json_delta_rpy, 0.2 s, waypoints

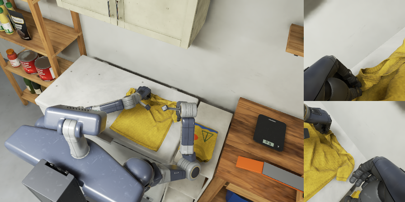R 516 -227 183, -1 0 -100, 93 37 -1, 26, tips 15 26 124, 21 67 125, 4 68 125, -12 68 121, -28 70 109. L 671 25 38, 44 -4 -90, -90 8 -44, 0, tips 15 -40 125, 20 -53 126, 3 -45 124, -13 -47 121, -27 -49 109. Base. Camera -236 -373 1211, 59 24 -77, 44 -90 5

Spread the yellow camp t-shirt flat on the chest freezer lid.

{"right": {"position": {"x": 0.0, "y": 0.2, "z": -0.2}, "thumb": {"thumb_x": 0.0, "thumb_y": 0.1, "thumb_z": 0.0}, "index": {"index_x": 0.2, "index_y": 0.8, "index_z": -0.3}, "middle": {"middle_x": 0.0, "middle_y": 0.1, "middle_z": 0.0}, "little": {"little_x": -0.2, "little_y": -0.5, "little_z": -0.1}}, "left": {"position": {"x": 9.2, "y": 2.7, "z": 11.2}, "rotation": {"roll": 0.2, "pitch": 2.9, "yaw": 0.0}, "thumb": {"thumb_x": 4.4, "thumb_y": -34.5, "thumb_z": -17.3}, "index": {"index_x": -1.2, "index_y": 20.7, "index_z": -9.1}, "middle": {"middle_x": 1.8, "middle_y": 6.3, "middle_z": -3.8}, "ring": {"ring_x": 0.0, "ring_y": -0.8, "ring_z": -0.1}, "little": {"little_x": 0.1, "little_y": 0.0, "little_z": 0.0}}, "base": {"forward": -0.1, "left": 0.0, "turn_left": 0.0}}
